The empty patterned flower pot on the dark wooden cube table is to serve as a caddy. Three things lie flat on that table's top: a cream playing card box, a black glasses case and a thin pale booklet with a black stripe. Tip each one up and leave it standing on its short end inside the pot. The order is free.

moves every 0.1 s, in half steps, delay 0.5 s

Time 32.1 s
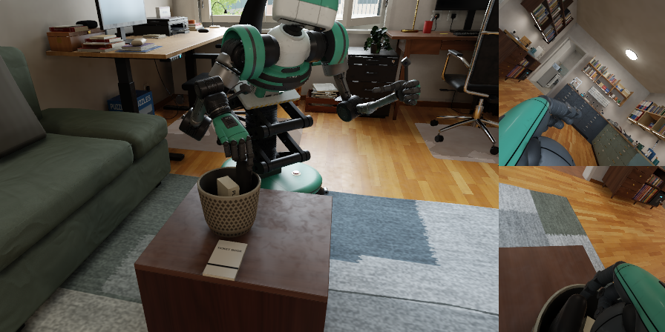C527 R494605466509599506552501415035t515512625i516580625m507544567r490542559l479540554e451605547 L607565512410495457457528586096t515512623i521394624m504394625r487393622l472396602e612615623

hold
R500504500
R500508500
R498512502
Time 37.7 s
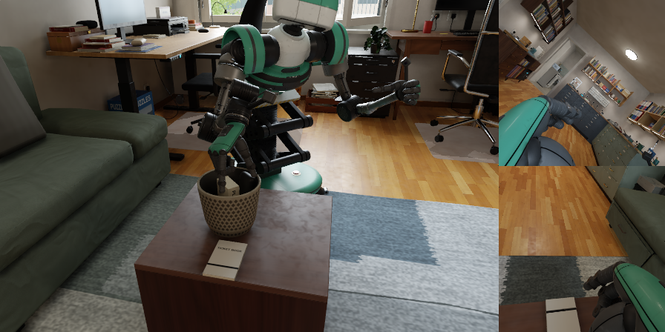C527 R492599433523595478430500429062t515494625i515599626m507543574r490541566l479539559e470602528 L607564512410495457457528586096t515512623i521394624m504394625r487393622l472396602e612615623

R501542468496540498500
R501548468494540498500
R501552466494540498500
R503552466494540498500
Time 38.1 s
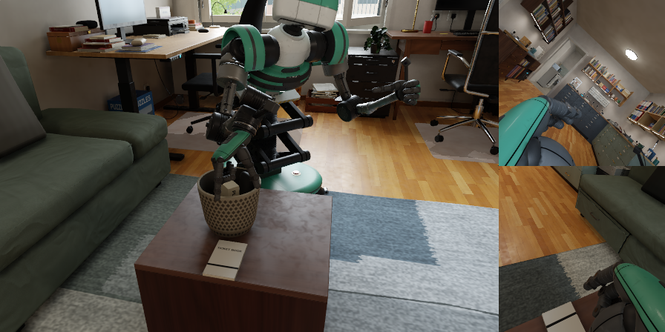C527 R492602425517593468411501455062t515495625i515599626m507543574r490541566l479539559e477600523 L607564512410495457457528586096t515512623i521394624m504394625r487393622l472396602e612615623

R501548468494538500500
R503546470494536500500
R503540474496530500500
R502532478496524500500
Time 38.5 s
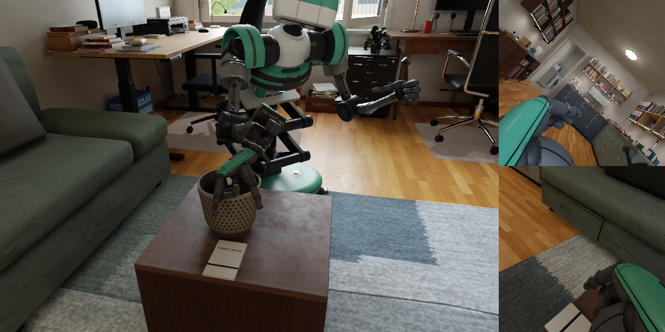C527 R492610418508591460402500482062t515495625i515599626m507543574r490541566l479539559e486598519 L607564512410495457457528586096t515512623i521394624m504394625r487393622l472396602e612615623

R500520488498516500500
R500510496
hold
hold
